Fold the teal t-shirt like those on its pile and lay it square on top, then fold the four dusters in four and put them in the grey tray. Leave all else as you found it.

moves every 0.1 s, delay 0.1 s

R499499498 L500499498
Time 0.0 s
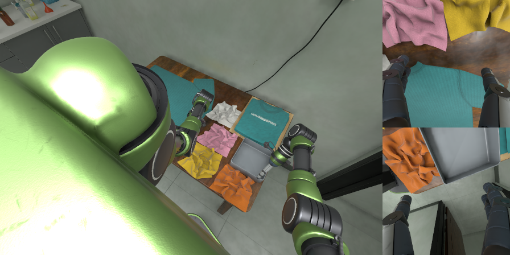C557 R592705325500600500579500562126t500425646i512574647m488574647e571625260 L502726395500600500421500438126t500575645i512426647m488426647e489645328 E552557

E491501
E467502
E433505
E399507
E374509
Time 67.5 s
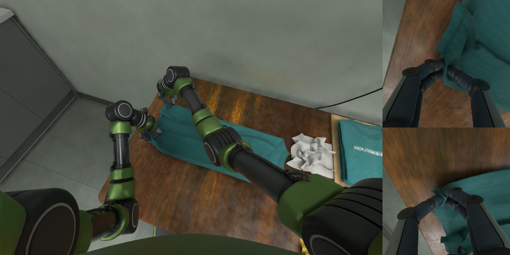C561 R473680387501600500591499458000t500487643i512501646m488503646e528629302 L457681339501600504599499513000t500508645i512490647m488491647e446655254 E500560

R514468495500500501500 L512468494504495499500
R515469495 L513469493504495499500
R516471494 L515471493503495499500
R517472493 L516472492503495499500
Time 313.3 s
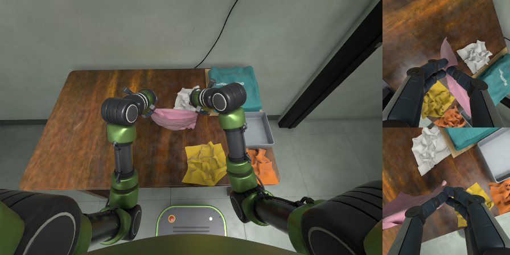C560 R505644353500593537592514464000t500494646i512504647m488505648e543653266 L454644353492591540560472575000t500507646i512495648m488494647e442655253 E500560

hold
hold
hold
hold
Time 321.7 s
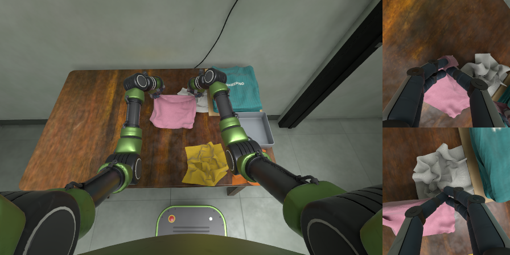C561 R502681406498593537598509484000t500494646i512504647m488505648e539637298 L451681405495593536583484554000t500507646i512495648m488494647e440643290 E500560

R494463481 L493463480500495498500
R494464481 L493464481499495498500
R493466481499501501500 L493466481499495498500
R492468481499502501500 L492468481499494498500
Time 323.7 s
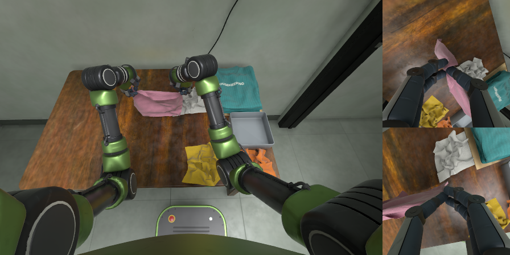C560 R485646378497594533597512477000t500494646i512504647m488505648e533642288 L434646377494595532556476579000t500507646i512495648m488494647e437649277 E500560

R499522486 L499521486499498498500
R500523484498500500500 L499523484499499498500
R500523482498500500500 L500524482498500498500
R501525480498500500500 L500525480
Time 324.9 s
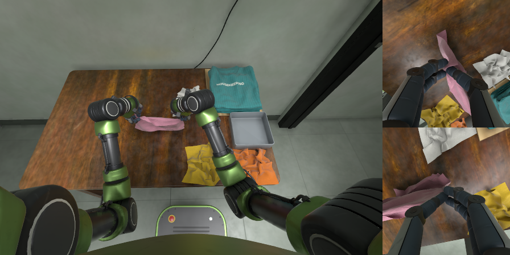C560 R485671359497597526597509476000t500494646i512504647m488505648e539652268 L433671358499597523557482580000t500507646i512495648m488494647e439655253 E500560

R500531472497499499500 L501531473496504500500
R500531472497498499500 L501531472496504500500
R501531472497498498500 L501531472496504500500
R501530472497497498500 L500530472496504501500
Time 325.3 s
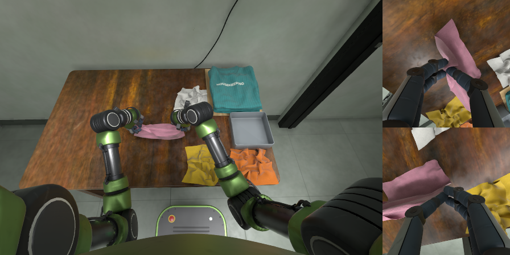C560 R485681350498597523597507477000t500494646i512504647m488505648e542654261 L434681350500598519561485578000t500507646i512495648m488494647e441656245 E500560

R501529472 L500529472496504501500
R501528473497498498500 L501528473496505501500
R501527473497498499500 L501527473496505500500
R500526474497498498500 L501526474496504500500
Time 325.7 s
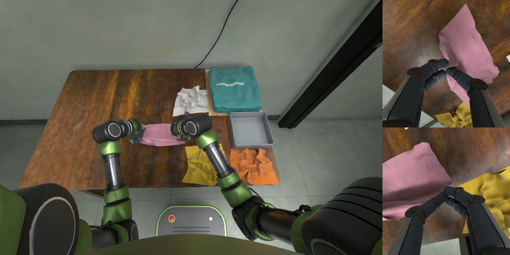C560 R485690343500598520598505479000t500494646i512504647m488505648e545655256 L434689343500599515564488576000t500507646i512495648m488494647e442655239 E500560

R500526474497498499500 L500525475496504500500
R500523476498498498500 L500523476496504501500
R501521477498498499500 L500521478496504501500
R500518480498498499500 L501518480496504501500
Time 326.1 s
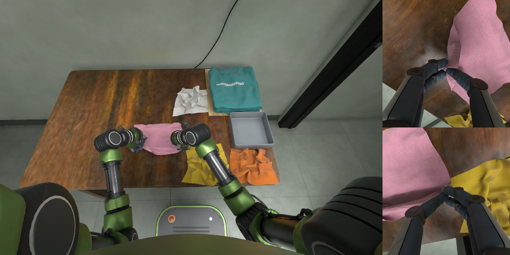C560 R485698334501599517598502481000t500494646i512504647m488505648e548655250 L433698334500599511568492573000t500507646i512495648m488494647e444655233 E500560

R501516482498499499500 L501516483497503500500
R500513486498499499500 L501512486498503500500
R500510489 L500510488498502500500
R500506492 L500506492
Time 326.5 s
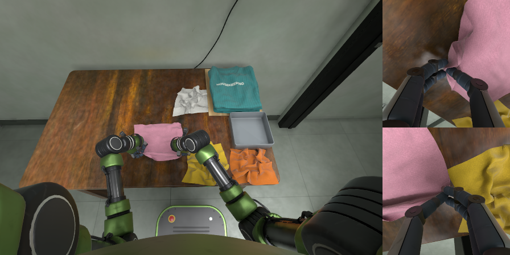C560 R485703330502599515598501482000t500494646i512504647m488505648e549656247 L434703330500600508570494571000t500507646i512495648m488494647e445654230 E500560

hold
hold
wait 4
R501500499t500508495i500494496m500493496 Lt500491495i500507496m500506497
R502500499t500495499i500507499m500506499 L501499498t500504498i500494498m500494499
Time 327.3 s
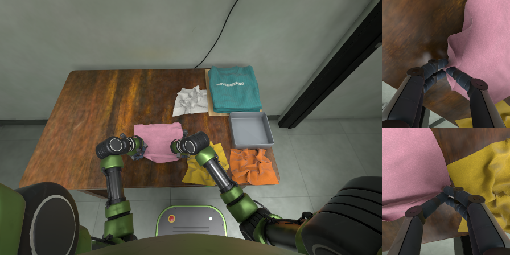C560 R485704329502599515598501483000t500494646i512504647m488505647e550656246 L434704328500600507571495571000t500507646i512495648m488494647e445654229 E500560

R502499498t500482500i500519500m500518499 L500499498t500518500i500481499m500482500
R502499497t500477500i500522500m500521499 L500499497t500522500i500478500m500479500
R502498497i500519500m500519500 L499498497t500519501i500481501
R502498497t500490500 L499498497t500509500i500490500
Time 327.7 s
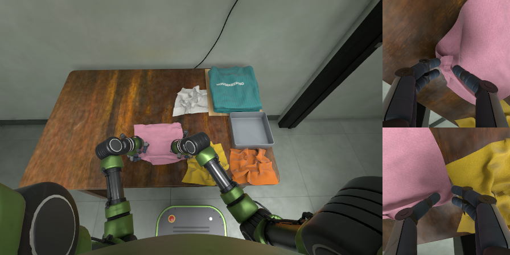C560 R485704328502599515598501483027t500477645i512521647m488520646e550656246 L433704328500600507571495571029t500524646i512478647m488478647e445654229 E500560

R501497498t500497500i500505500 L498496497
R501494498 L497494498i500499500
R500488499500499500500 L496488499500501500500
R499481499 L496482499500503500500
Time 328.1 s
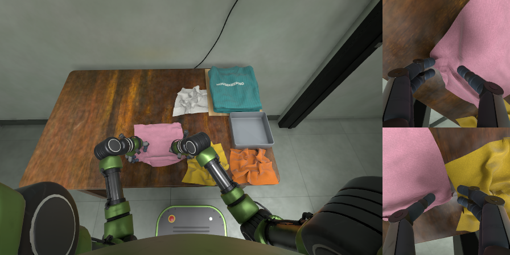C560 R486703328502599515598501483040t500471645i512528646m488528646e550656246 L433703327500600507571495571040t500529646i512472647m488472646e446654229 E500560

R498478499500498500500 L495478499500504500500
R498478500 L494478500500505500500
R496482505500497500500 L493482505500507501500
R495487511499497500500 L492487511499510501500
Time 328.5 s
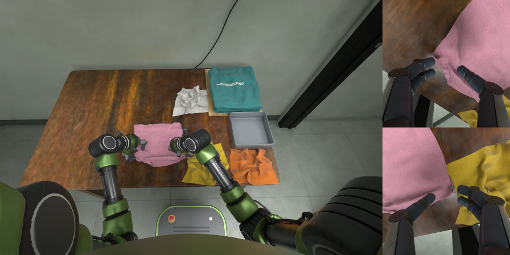C560 R485697328502599515599500484040t500471645i512528646m488528646e550656246 L431696327500600507574495568040t500529646i512472647m488472646e446654230 E500560

R492491522497496500500 L491491522499514501500
R490493531496495500500 L490493531498518501500
R488494540495494500500 L490494540498521502500
R487495545495494500500 L490495545497522502500
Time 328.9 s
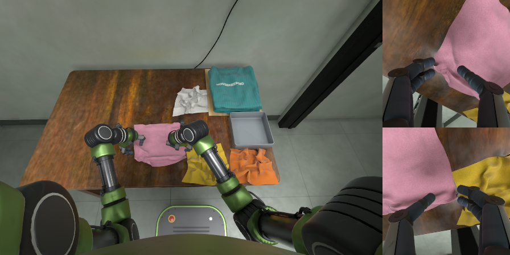C560 R482693337501599511599500490040t500471645i512528646m488528646e544654257 L428693336500600505585497553040t500529646i512472647m488472646e441656244 E500560

R487496546495494501500 L492496546498522502500
R487498545495495501500 L494497544498521501500
R488500543496495501500 L496499541498519501500
R489502541497495500500 L498502539498518501500
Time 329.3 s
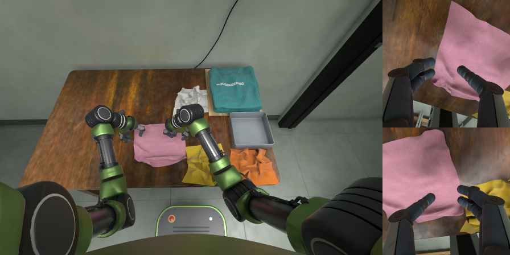C560 R478693350500600505600500496040t500471645i512528646m488528646e536650271 L425693350499600503595500532040t500529646i512472647m488472646e435654262 E500560

R489505540497495500500 L498506539499517501500
R490508541497496499500 L498508538499516501500
R491510539497496499500 L499510536499515501500
R491511536498497499500 L500511532499513501500
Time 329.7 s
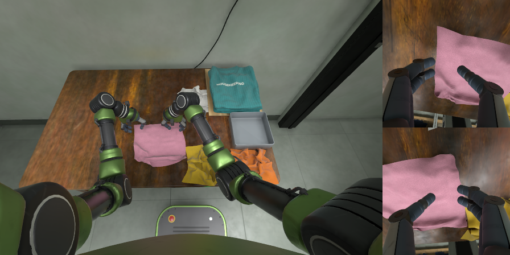C560 R474696364501600502600499501040t500471645i512528646m488528646e530643285 L425695362498600501599501514040t500529646i512472647m488472646e432649276 E500560

R493510529499497499500 L500510527499510501500
R495508522 L500508521499508500500
R497505513 L501504513500505500500
R499502507500499500500
